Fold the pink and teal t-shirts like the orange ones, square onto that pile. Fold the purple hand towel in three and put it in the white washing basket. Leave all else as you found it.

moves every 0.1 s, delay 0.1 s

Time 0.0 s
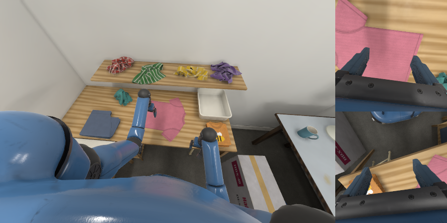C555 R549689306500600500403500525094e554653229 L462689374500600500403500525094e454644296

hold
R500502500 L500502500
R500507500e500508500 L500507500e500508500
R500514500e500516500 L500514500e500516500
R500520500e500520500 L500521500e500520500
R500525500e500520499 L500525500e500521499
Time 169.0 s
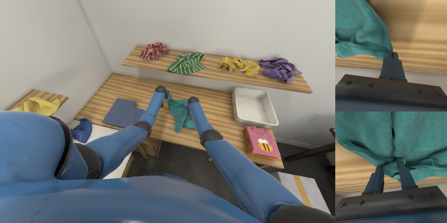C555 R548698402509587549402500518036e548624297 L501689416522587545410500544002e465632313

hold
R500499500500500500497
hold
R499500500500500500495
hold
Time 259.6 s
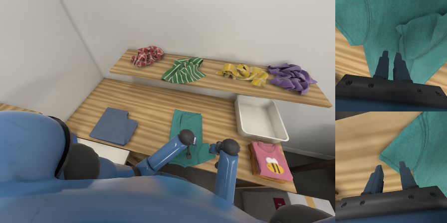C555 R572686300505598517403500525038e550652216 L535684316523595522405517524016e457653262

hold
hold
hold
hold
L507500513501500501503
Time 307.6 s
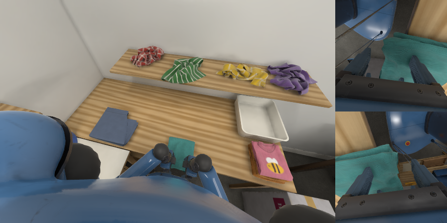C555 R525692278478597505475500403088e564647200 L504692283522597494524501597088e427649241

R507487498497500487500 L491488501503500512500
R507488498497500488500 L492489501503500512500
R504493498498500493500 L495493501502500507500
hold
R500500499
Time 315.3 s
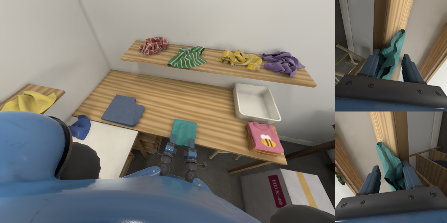C555 R540694320515526595493597475050e571647203 L510694328532526591507404526049e423649246

R500500499 L500500499500500500495
R500500499499500500494 L499501499500500500495
L500500499499500500495
R500501500500500500495 L500500500499500500495
R500501499 L500500500500500500495
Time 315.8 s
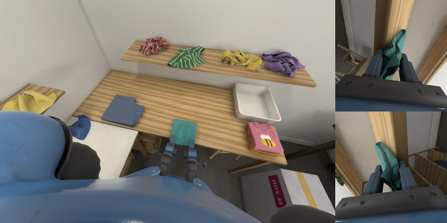C555 R540694320515527595493596474034e571647203 L510694328532527591507404526036e423649246

R500501499499500500495 L500501499500500500495
L500501499499500500495
R499501499499500500495 L500501499499500500495
R499501499 L499501499499500500495
R500501499500500500495 L499502499500500500495
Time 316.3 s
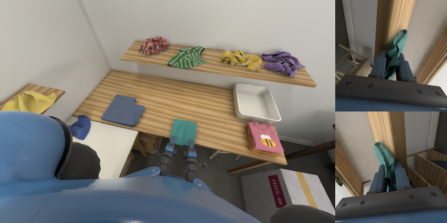C555 R540695320515528595493596472023e572647203 L510695327531528591507404527024e423649246

R500501499 L500501499500500500495
R500501499499500501495 L500501499499500501495
R500501499 L500501500499500501495
R500501500500500500496 L500501500500500500495
hold
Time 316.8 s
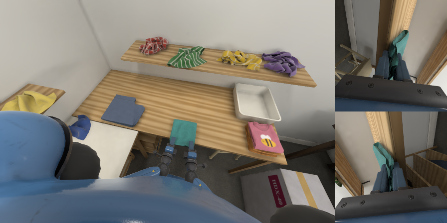C555 R540695319515529594493596472011e572647203 L510696327531529590507404528014e423649246

R500500500500500500497 L500500500500500500496
hold
L500499500500500500497
hold
R500500500500500500497 L500500499500500500497
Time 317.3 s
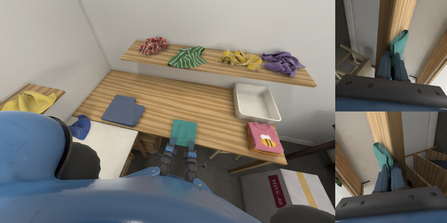C555 R540696319515529594493596472010e572647203 L510695327531529590507404528010e423649246

hold
hold
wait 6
R500489501496500501500 L500490502496500501500
R501479503492500502500 L500479503492500502500
R501476504491500502500 L500475504491501502500
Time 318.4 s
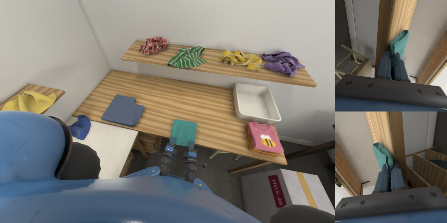C555 R540694319515532594492595469010e572647202 L510694327531531590508405530010e422648246

R500476504492500502500 L500476504491501502500
R500476504492500502500 L501477504491500502500
R501477505491500502500 L502477505491500502500
R501477506491500502500 L502477506492500502500
R501478506491500502500 L501478506492500502500
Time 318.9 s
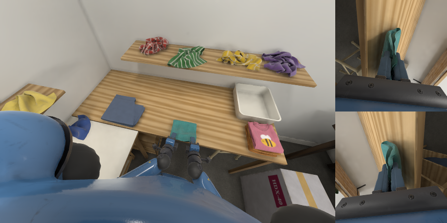C555 R540681322513547587488588454010e569647200 L511681330530548583512412546010e423648242

R502478506491500502500 L501478506491500502500
R502478507491500502500 L502478507491500502500
R502479507491500502500 L502479508491500502500
R502479508491500502500 L502479508491500503500
R501480507491500503500 L502480507491500503500
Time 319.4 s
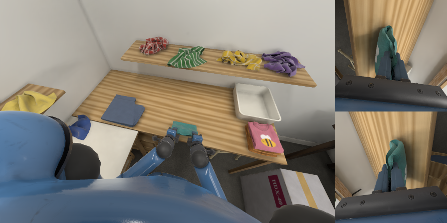C555 R541667326511563577485577438010e561650210 L512667334528563572515423562010e435651246

R501480506491500503500 L501480506491500502500
R501481505491500502500 L501481505491500502500
R501482505490500502500 L501482504490500503500
R501482504489500503500 L501482504489500503500
R501484503489500503500 L501484504489500503500
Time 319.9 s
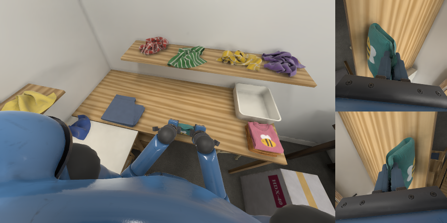C555 R542657329507576564481564426010e554653227 L512657336525577559519436574010e449653257

R501490502493500501500 L500490502
hold
L500499499499499500500
hold
L500500500500500500500
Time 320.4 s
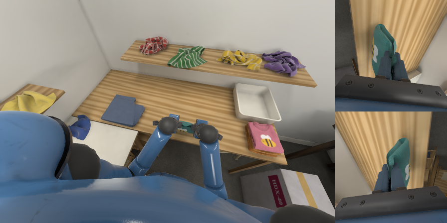C555 R542653329506582558480557420010e553653233 L513653337523582553520443579010e453653261

hold
hold
hold
hold
R500498499 L500497499
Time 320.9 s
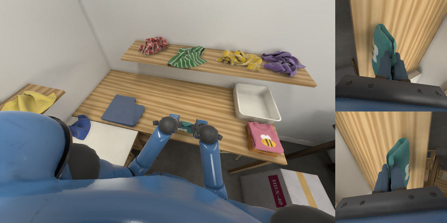C555 R542653329506582558480557421010e553653233 L513654337523582553520443579010e453653261

R500493500e500493500 L500493500e500493500
R500486500e500485500 L500486500e499485499
R500480500e500480500 L500480500e500480500
R499476500e499479503 L500476499e502479502
R500474500e499479504 L500474500e502479502
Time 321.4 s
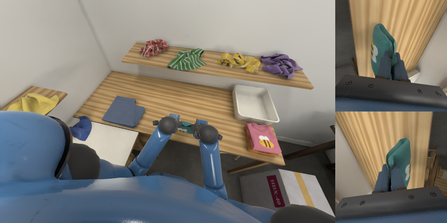C555 R542653330506582558480557421010e553652234 L513653337523582553520443579010e454652261

R500476499e499479502 L500476500e501479501
R500479500e500479500 L500479500e500479500
R500480500e500479500 L500480500e499479499
R500479500e500479500 L500479500e500479500
R500479500e500479500 L500479500e500479500
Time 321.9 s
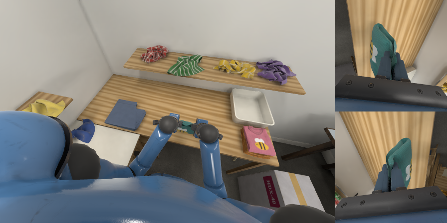C555 R542652329506582558480557421010e553652234 L513652337523582553520443579010e454652262

R500479500e500479500 L500479500e500479500
R500479500e500479500 L500479500e500479500
R500479500e500479500 L500479500e500479500
R500480499e500479499 L500480499e499479499
R500484499e501480496 L500484499e497480497
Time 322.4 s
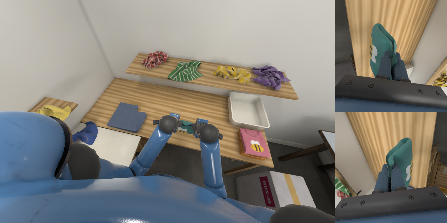C555 R542652330506582558480557421010e553653234 L513652337523582553520443579010e454653262

R500490500e501485496 L500490500e497485497
hold
hold
R500500500
L500499500
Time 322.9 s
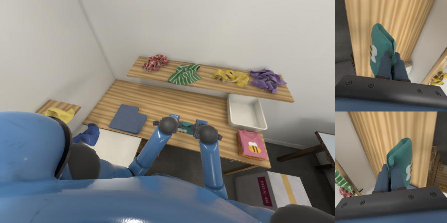C555 R542654330506582558480557421010e553653233 L513654337523582553520443579010e453653261

hold
hold
hold
hold
hold
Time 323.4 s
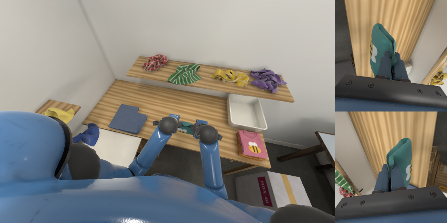C555 R542654330506582558480558421010e553653233 L513654337523582553520443579010e453653261

hold
B501495500
B502487500
B504478500
B506471500
